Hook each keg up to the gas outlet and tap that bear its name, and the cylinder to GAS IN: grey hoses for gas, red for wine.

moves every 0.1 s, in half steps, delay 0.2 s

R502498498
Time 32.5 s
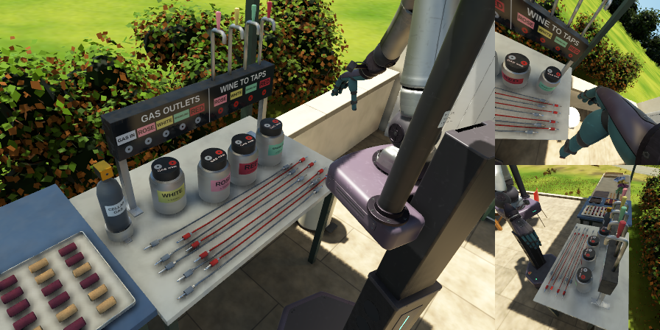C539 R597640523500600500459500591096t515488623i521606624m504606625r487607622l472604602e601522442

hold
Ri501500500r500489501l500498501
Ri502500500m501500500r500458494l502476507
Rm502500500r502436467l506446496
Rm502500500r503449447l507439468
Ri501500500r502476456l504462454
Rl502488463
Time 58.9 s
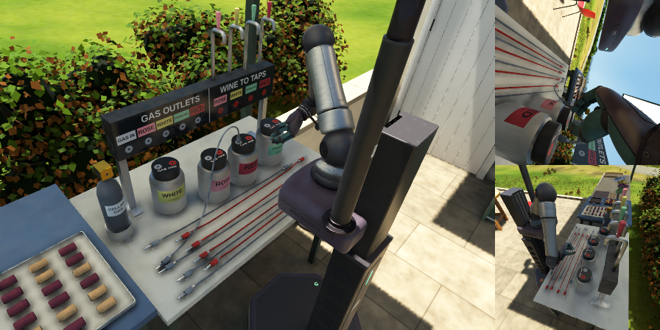C539 R540689530416555501497498400020t515529624i524564625m507564625r490540566l479539559e562586513

R554528542514472462500
R554530544514472462500
R552534548516472464500
R552536552518472464500
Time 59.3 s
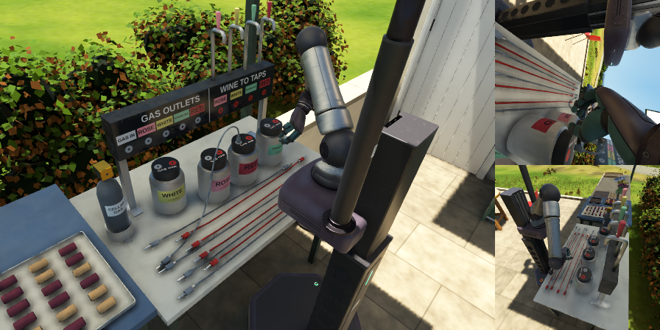C539 R550694537433574493515504401020t515529624i524564625m507564625r490540566l479539559e556588513

R552540554520472464500
R554544556520472464500
R552548558522472466500
R552550562524474468500
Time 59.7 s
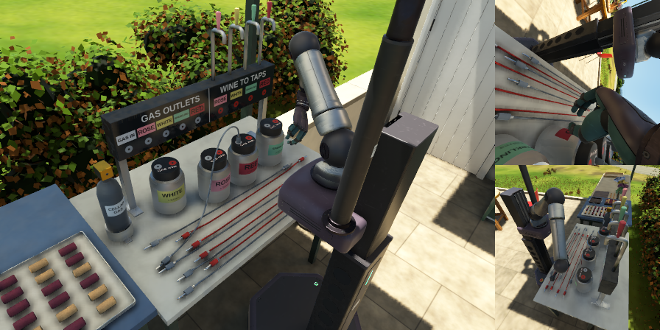C539 R560701546451586491532509406020t515529624i524564625m507564625r490540566l479539559e551593515

R552554564526472468500
R552560566526472468500
R550568566526472470500
R548576566528472472500
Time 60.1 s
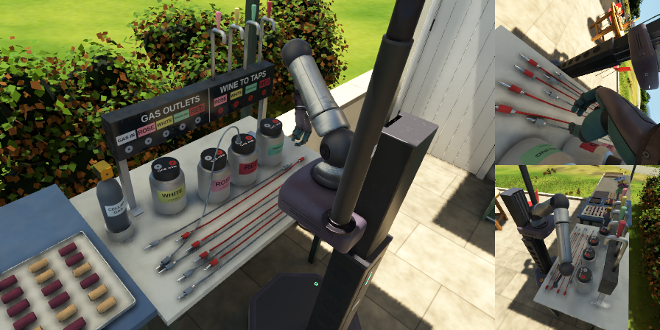C539 R568709556466594496546513412020t515529624i524564625m507564625r490540566l479539559e548599517

R546584560530474472500
R540594554530474474500
R530598542528478478500
R520596530522482484500
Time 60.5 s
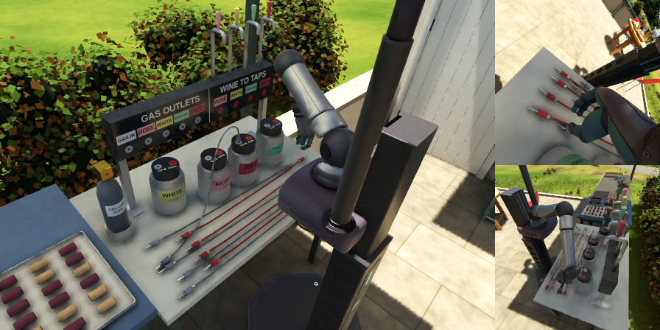C539 R577723567481598507562517423020t515529624i524564625m507564625r490540566l479539559e543609520

R512576516516488490500
R506546504
hold
hold
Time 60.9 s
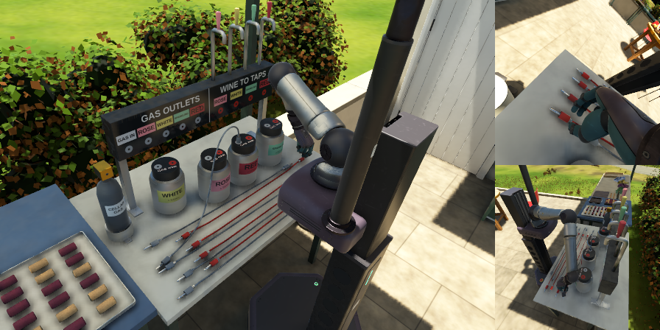C539 R580737573489598516571519432020t515529624i524564625m507564625r490540566l479539559e539620522

hold
R502500498
R502502498
R502512496
R502526494
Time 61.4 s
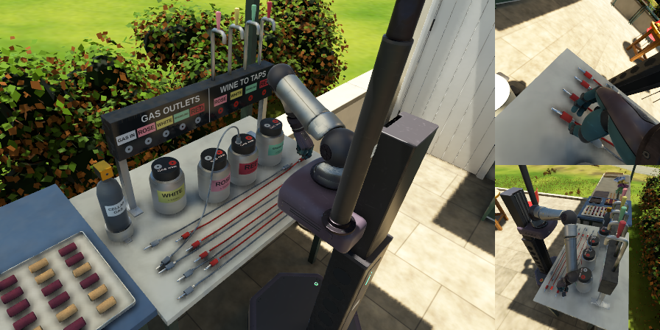C539 R580739573489598517571520433020t515529624i524564625m507564625r490540566l479539559e538622522

R502534494
R500536496
R500530498
R500524498
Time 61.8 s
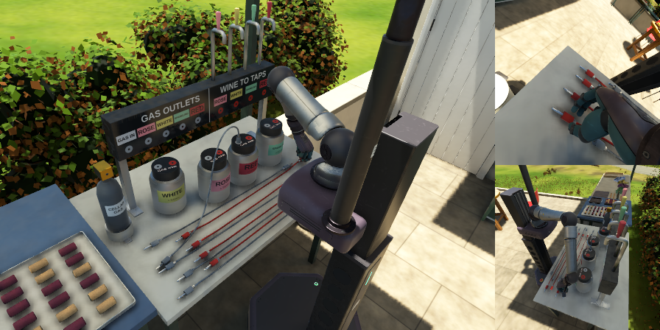C539 R581743572489598517571520432020t515529624i524564625m507564625r490540566l479539559e538624523

R500516498
R500510498
hold
R500504500
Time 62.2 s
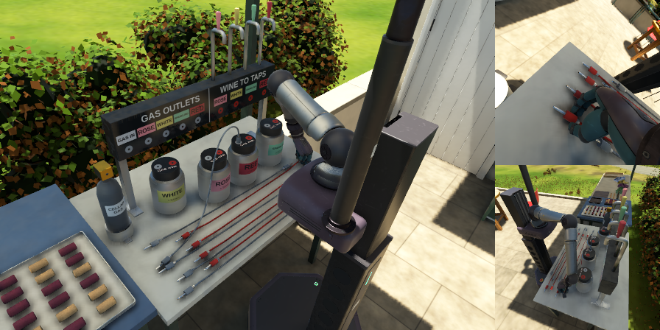C539 R580747572489598517571520432019t515529624i524564625m507564625r490540566l479539559e539628523

R500504500500500500500m499501500
hold
Rm500502501
Ri500502501m500502501
Rt500505500i500496501m500497501
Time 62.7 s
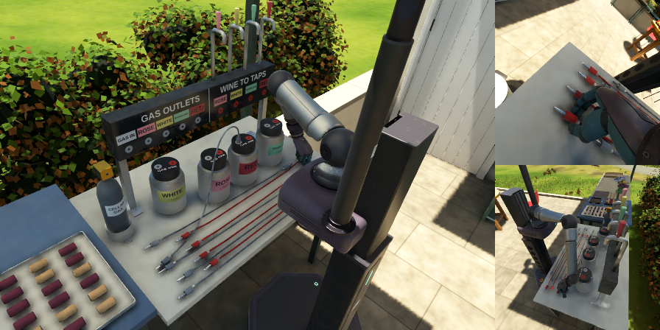C539 R581747572490598517571519432019t515529624i524563625m506564625r490540566l479539559e539628523

Ri500496500m500496500
Rt499500500i500495500m500496500
Rt500498500i500499500m500495500
Rm500496500
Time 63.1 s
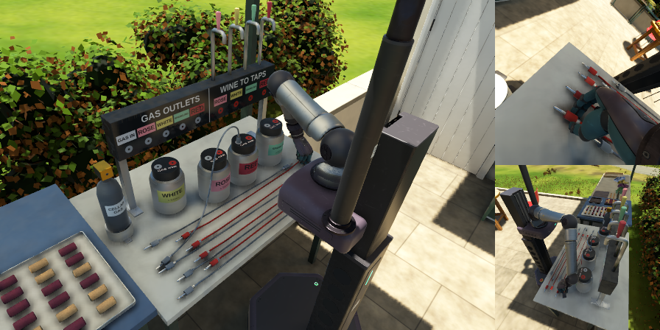C539 R581747572490598517571519432015t515531625i524561626m506561625r490540566l479539559e539628523

Rm500495500
Rm500497500
Rt501509498i500496499m500498499r500500499
Rt501517495i499492497m500495497r500500497l500500498
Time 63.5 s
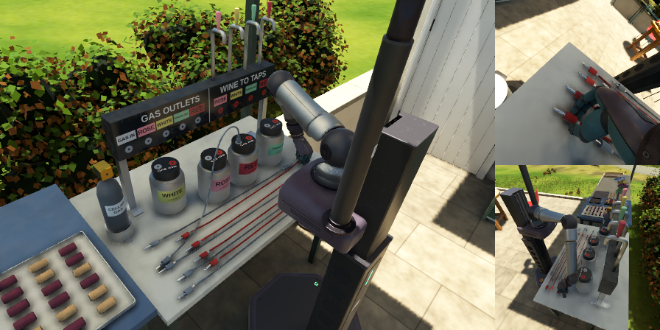C539 R581747572490598517571519432015t515528625i524560626m506556626r490540566l479539559e539628523

Rt502522492i498490496m500492495
Rt502520494r500500497l501500497
Rt502520494i498490497r500500497
Rm499492496l501501498
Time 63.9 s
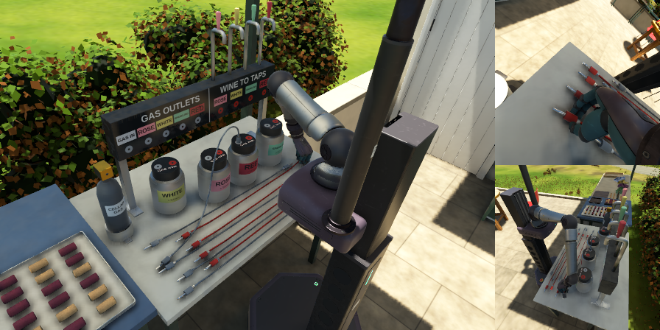C539 R581747572490598517571519432010t515532624i524558625m506556625r490540563l479539557e539628523

Rr500500497l500500498
hold
Rr500501497l500500498
R500496498t503523492i498489496m499491496l500501498
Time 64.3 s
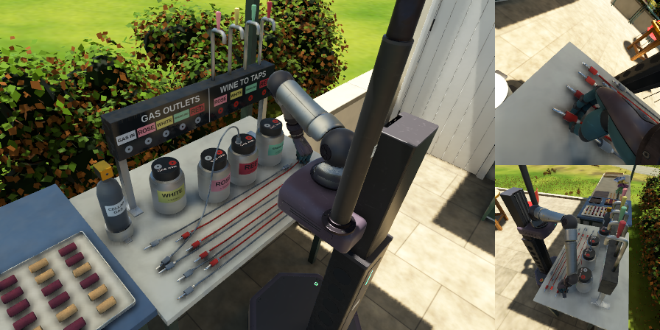C539 R581747572490598517571519432010t515532624i524558625m506556625r490540560l479540554e539628523

R500472496498502502500t503526490i498488495m499489495r500501498l500501498
R500442494494504504500t503527489i498486495m499488494r500501498l500501498
R502406488490510510500
R504386480484516516500r500501499l500501499
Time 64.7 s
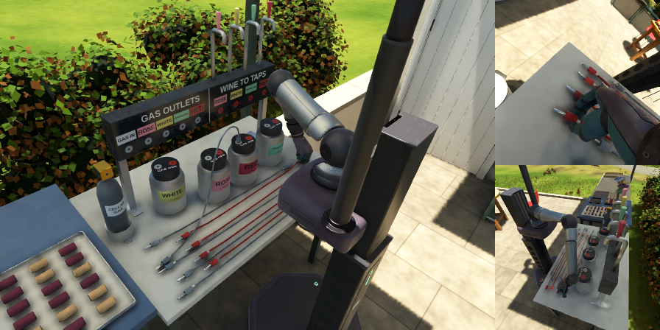C539 R580744572489598516570519431010t514532624i524558625m505556625r490541557l479541552e539626523

R502380468478522522500
R498386458474524526500
R490396452474526530500t504527489m501487493r499501499
R486408450474526532500
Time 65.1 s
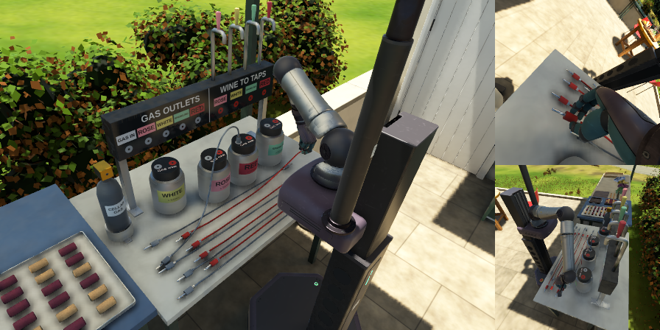C539 R580725567480598508560518422009t514532624i525558626m504556625r490542556l478542551e545611522

R478420450474526532500
R470428452474526534500
R462434454476528534500
R456438454478528536500
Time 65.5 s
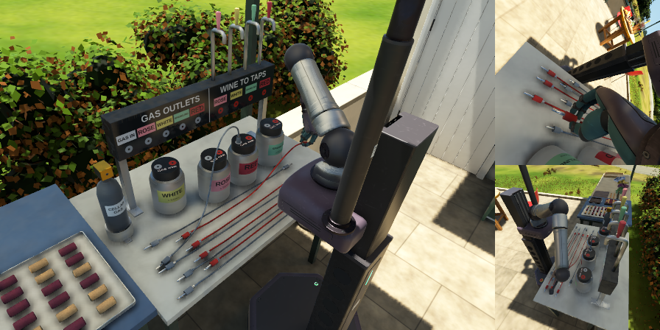C539 R577712560466594499547517413009t515532624i525558626m507556625r490543556l478542551e551603521

R448442456480526536500
R442446458482526538500
R436448460482526538500
R434450462484528538500
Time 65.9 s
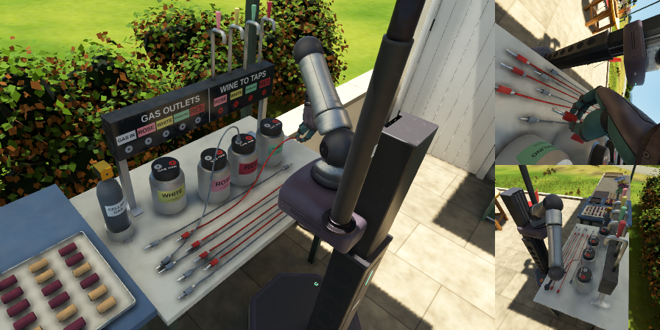C539 R569702553447585495530513405009t515532624i525558626m507556625r490543556l478542551e557597519

R430452462484526538500
R428454464486526540500
R426456466488526540500
R426456466490528542500
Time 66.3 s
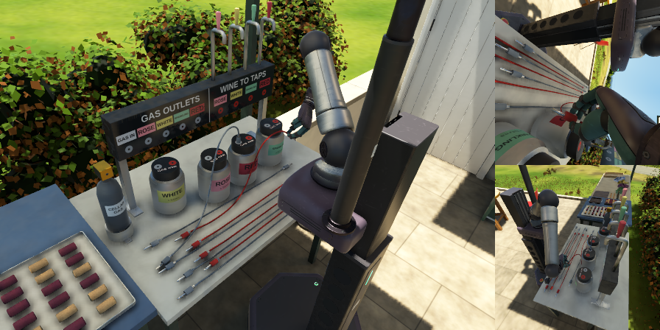C539 R557694547430572498512509401009t515532624i525558626m507556625r490543556l478542551e561592517

R428458466492528540500
R428460468494528542500
R428462470496526542500
R428464474498526542500
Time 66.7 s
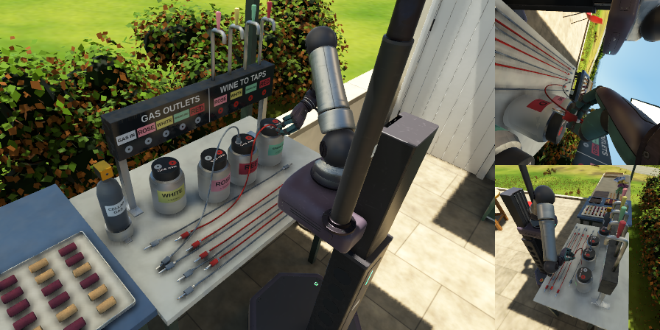C539 R544686542416554506495504400009t515532624i525558626m507556625r490543556l478542551e565587515

R430470478500526540500
R428478482500526540500
R426492494502526540500
R426506506502524538500
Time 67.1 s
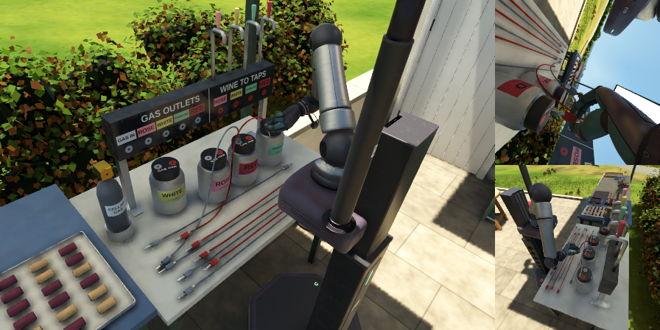C539 R531680539408533519480500402009t515532624i525558626m507556625r490543556l478542551e568585513

R430522520502520532500
R440532528502514524500
R460526524502508516500
R480516514502504508500
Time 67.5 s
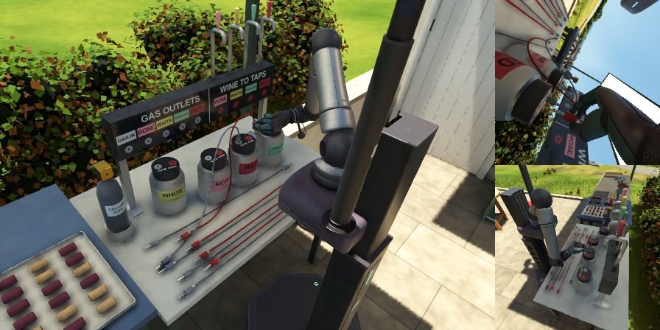C539 R518681541406513532467495406009t515532624i525558626m507556625r490543556l478542551e569592518

hold
hold
hold
hold
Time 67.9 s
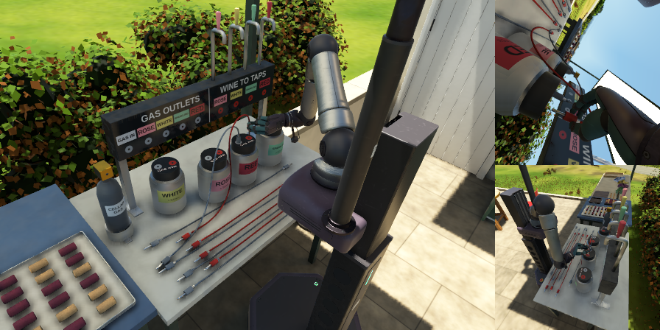C539 R515683544406509534465495406009t515532624i525558626m507556625r490543556l478542551e569595520

hold
R500498496
hold
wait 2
R500498498
